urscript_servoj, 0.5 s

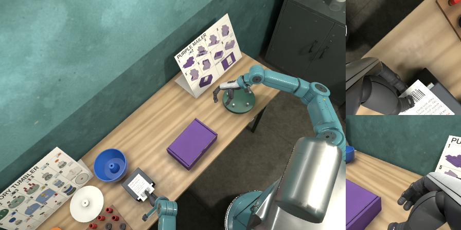R joints 57 57 -38 99 85 -60 30, 561 -237 972, -9 57 -82, 99 15 0, 36, tips 15 22 124, 21 72 125, 4 72 125. L joints 69 67 -77 114 46 -60 -124, 561 335 877, 94 -2 -34, 34 -1 94, 0, tips 15 -40 124, 21 -51 125, 4 -53 124. Torso joints 261. Base. Camera 240 305 2067, 38 -27 -89, -74 -66 -11
servoj([0.9952, 0.9879, -0.6696, 1.7223, 1.4794, -1.0391, 0.5288]) # right
rq_move(161) # right
set_thumb([0.015, 0.022, 0.124]) # right
set_index([0.021, 0.072, 0.125]) # right
set_middle([0.004, 0.072, 0.125]) # right
servoj([1.2101, 1.1645, -1.3445, 1.9959, 0.8034, -1.0490, -2.1682]) # left
rq_move(255) # left
set_thumb([0.015, -0.040, 0.124]) # left
set_index([0.021, -0.051, 0.125]) # left
set_middle([0.004, -0.053, 0.124]) # left
set_torso([0.261])
set_base([0.000, 0.000, 0.0000])

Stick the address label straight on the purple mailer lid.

servoj([1.0397, 0.9354, -0.7017, 1.6835, 1.4888, -1.0735, 0.3887]) # right
rq_move(162) # right
set_thumb([0.015, 0.023, 0.124]) # right
set_middle([0.004, 0.071, 0.125]) # right
servoj([1.2264, 1.1678, -1.3359, 2.0041, 0.8256, -1.0678, -2.1782]) # left
rq_move(254) # left
set_thumb([0.016, -0.049, 0.121]) # left
set_index([0.020, -0.046, 0.123]) # left
set_middle([0.004, -0.051, 0.124]) # left
set_torso([0.262])
